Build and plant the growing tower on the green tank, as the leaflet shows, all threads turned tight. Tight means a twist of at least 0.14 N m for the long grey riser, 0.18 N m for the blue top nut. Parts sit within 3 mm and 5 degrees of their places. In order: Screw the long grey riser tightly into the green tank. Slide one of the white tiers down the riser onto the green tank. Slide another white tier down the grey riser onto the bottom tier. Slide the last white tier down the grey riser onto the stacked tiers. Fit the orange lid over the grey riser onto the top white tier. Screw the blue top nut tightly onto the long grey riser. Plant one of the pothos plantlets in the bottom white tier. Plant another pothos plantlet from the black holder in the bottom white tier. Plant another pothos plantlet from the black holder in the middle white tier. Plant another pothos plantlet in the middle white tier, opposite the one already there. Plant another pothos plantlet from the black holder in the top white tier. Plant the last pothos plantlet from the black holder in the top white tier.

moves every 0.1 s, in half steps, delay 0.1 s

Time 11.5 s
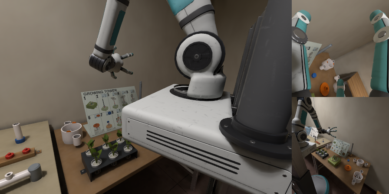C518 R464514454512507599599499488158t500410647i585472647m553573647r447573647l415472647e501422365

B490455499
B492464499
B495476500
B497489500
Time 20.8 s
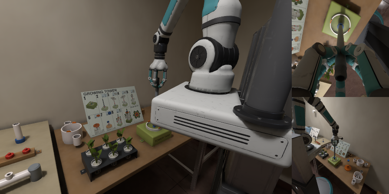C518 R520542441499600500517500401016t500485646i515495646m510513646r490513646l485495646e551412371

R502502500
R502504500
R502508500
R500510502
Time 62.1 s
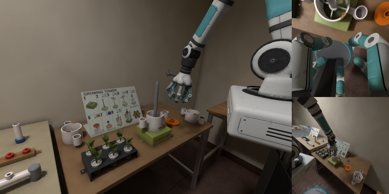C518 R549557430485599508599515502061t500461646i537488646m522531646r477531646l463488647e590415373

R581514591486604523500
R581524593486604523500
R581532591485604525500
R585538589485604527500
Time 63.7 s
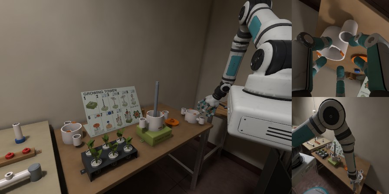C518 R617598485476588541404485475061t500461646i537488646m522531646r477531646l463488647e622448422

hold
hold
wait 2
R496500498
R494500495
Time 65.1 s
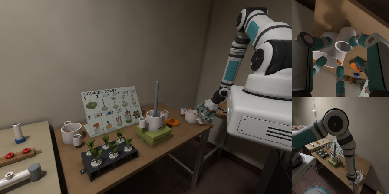C518 R617607485476588541404485475061t500461646i537488646m522531646r477531646l463488647e623455426

R498538498t500508500i493502500m495494500r505493500l508503500
R498526498t500510500i490503500m494492500r506491500l510503500
R498518498t500511500i489504500m493491500r507491500l511503500
R500508498t500511500i489504500m493491500r507490500l511504500
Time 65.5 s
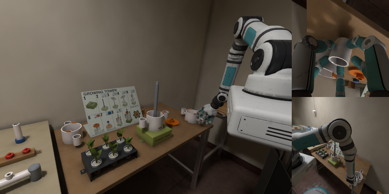C518 R617615485476588541404485475044t500470647i530490646m518525646r482524647l471491647e624462430

R500502498t500503500i501500500m494491500r500500499l500500499
Rt500505497i491502496m496493496r506491495l510503495
Rt500511493i482505490m491486490r512483489l519506489
Rt500517490i476507486m487482485r516479485l526509485
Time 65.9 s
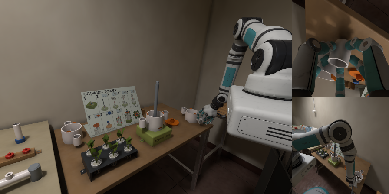C518 R617616485476588541404485475038t500473647i527491647m515521647r483522647l473491647e624464430

R500490498i478507488m487482487r515480486l524508486
R500480498t500516492m487483488
R498456498502498498500
R496434496502494496500
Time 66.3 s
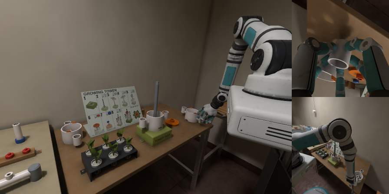C518 R617614485477588540404486475036t500474646i526492646m515521646r484522646l474492646e624462430

R495412493507476489500
R491406487512458481500
R488412483517448476500
R484424482517442474500
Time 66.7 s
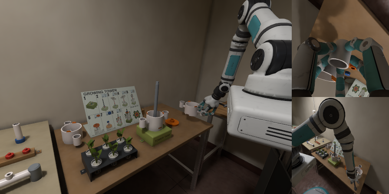C518 R616598483478589540409496459036t500474646i526492646m515521646r484522646l474492646e621448422

R482432482517440474500
R482432482517440474500
R478430480515442473500
R474428479515442471500
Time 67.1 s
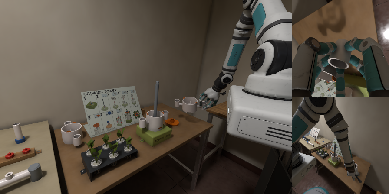C518 R612581479479589541442522422036t500474646i526491646m515521646r485522646l474492646e616435411

R468426477515440471500
R465424474515440473500i478507488r514480487l524506487
R461422474515442473500
R457422473515442473500
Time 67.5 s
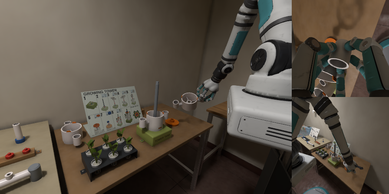C518 R605565474480589542488540409036t500474646i526491646m516521646r485522646l474492646e610424397

R451424473513442473500
R447424472511442473500
R443426472511440473500m486484489r513480487l524505487
R441428472513440471500
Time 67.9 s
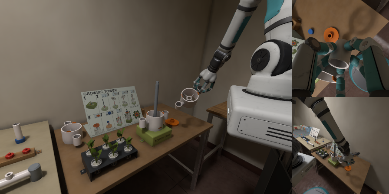C518 R594549469482589542536546419036t500474646i526491646m516521646r485522646l474492646e604416380

R438432473513440471500
R436436473511442471500
R434442475509442471500
R434448475509440471500
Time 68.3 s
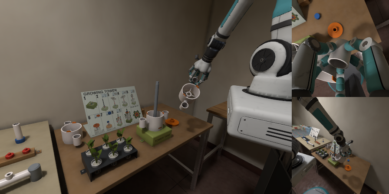C518 R580535463483589543577539449036t500474646i526491646m515521646r485521646l475492646e601412362

R436454475511440471500
R436458475511440471500
R438462473509440471500
R442466474509442471500
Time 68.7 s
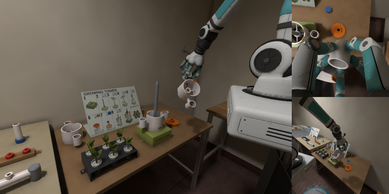C518 R566526457485589543597521492036t500474646i526491646m515521646r484521646l475492646e603412352

R444472474509442471500
R446476474507440471500
R450480475507440471500
R453482473509442471500
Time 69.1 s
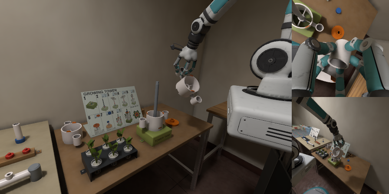C518 R556521452486589543595500531036t500474646i526492646m515521646r484521646l475491646e605412348

R457484473509442471500
R461486474507440469500
R465490474507440469500i478504488m488483489r516482487
R467492474507442469500
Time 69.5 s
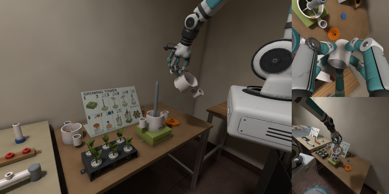C518 R545517446487589543565475571036t500474646i526493646m514521646r483520646l475490646e606412348

R469492475509442469500i477503488l523508487
R470492475507442469500
R472494475507440469500
R476494475507440469500
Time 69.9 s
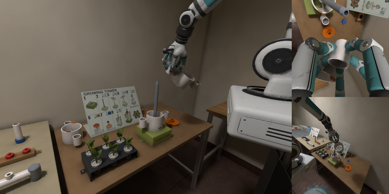C518 R538516441488589544527460588036t500474646i526492646m514521646r483521646l475491646e607412348

R478496476508442467500r516483488l523509488
R480496476508442467500
R482498476508440467500
R482498476507440469500
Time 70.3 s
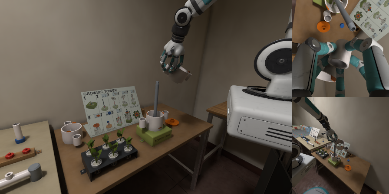C518 R533516435490589544471455585036t500474646i526492646m515521646r484521646l475491646e607412349

R483498474507442469500
R483498474508442467500
R485498472508440467500
R483498468508440467500i477503488m488483489r516482487l523508487
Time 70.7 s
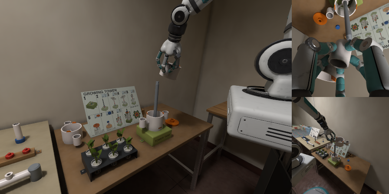C518 R528516429492589544428464559036t500474646i526492646m515521646r484521646l475492646e607412350

R484500462507442469500
R482502458507446471500
R485504456505458476500
R488508459504472484500
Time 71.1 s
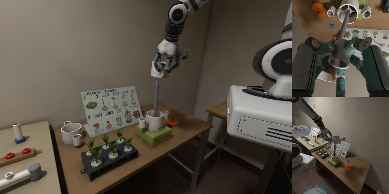C518 R524517421494589545404482522036t500474646i526490646m516520646r485522646l475493646e607412350

R495522475503486494500i477505488m486484489r513481488l524505487
R499534492
R502540500
R502536502
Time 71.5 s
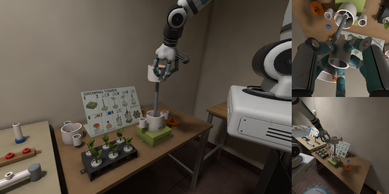C518 R523523416494589545402487513036t500474646i526490646m516520646r485522646l475492646e605412351

R502518500i477506488m485485489r513481488l524505487
R504504500
R504496500502500500500
hold
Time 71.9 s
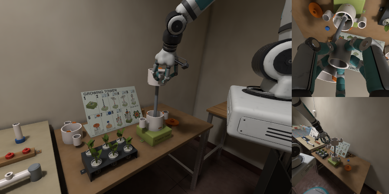C518 R523527416494589545402486513036t500474646i526491646m515521646r485522646l475492646e602412353

R502498500
R504504502498502500500
R506512505496504502500
R504522504496504502500
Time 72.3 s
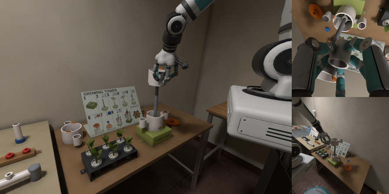C518 R523527416494589544402487514036t500474646i526491646m515521646r485522646l475492646e601412353

R504530502
R502546502
R502564502
R502582500
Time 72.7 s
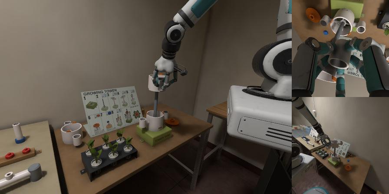C518 R523537417495591542402487516036t500474646i526491646m515521646r485522646l475492646e596412356

R504594500
R504600500
R502598500i478506489r513480488l524505487
R502586498
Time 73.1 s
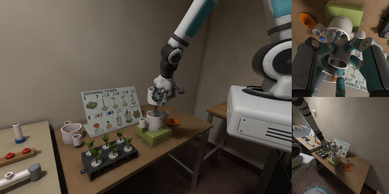C518 R523558417495591542402487516036t500474646i526491646m515521646r485522646l475492646e579415364

R502570498
R504546500
R504528500
R504516500
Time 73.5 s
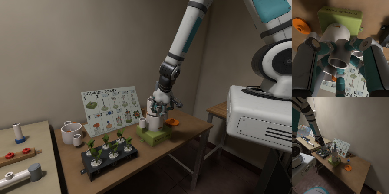C518 R523572417495591542402487516036t500474646i526491646m515521646r484521646l475492646e565422371

R502510500
R502502500
hold
hold
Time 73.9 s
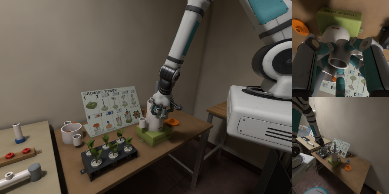C518 R523575417495591542402487516036t500474646i526491646m515521646r484521646l475492646e562424373

hold
hold
R506496503
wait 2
R504496500
